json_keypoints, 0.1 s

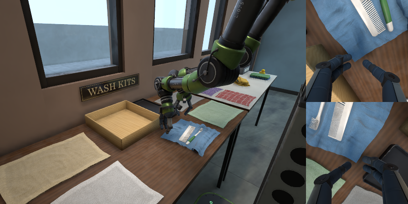R 437 -100 60, -1 0 -100, 79 62 -1, 26, tips 0 -22 145, 12 21 147, -12 21 146. L 407 115 57, 0 0 -100, -86 52 0, 26, tips 0 22 146, 12 -21 147, -12 -21 147. Base. Camera -16 749 546, 58 -71 -41, -76 -64 4
{"right": {"points": [438.1, -99.3, 179.7, 419.5, -113.7, 59.8, 455.4, -85.5, 59.5], "thumb": [0.0, -22.0, 145.4], "index": [11.5, 20.7, 146.5], "middle": [-11.5, 20.9, 146.4]}, "left": {"points": [407.0, 114.8, 177.5, 387.0, 127.0, 57.6, 426.3, 103.2, 57.4], "thumb": [0.0, 22.1, 145.5], "index": [11.5, -20.8, 146.7], "middle": [-11.5, -20.9, 146.6]}, "base": [0.0, 0.0, 0.000]}

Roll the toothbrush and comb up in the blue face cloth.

{"right": {"points": [436.8, -94.1, 173.9, 417.2, -107.4, 54.1, 454.9, -81.4, 53.8], "thumb": [0.0, -21.9, 145.5], "index": [11.5, 20.2, 146.8], "middle": [-11.5, 21.0, 146.4]}, "left": {"points": [409.1, 117.7, 173.8, 387.9, 127.3, 53.9, 429.4, 108.6, 53.7], "thumb": [0.0, 21.7, 145.7], "index": [11.5, -20.5, 146.8], "middle": [-11.5, -21.3, 146.9]}, "base": [-0.1, 0.0, 0.000]}
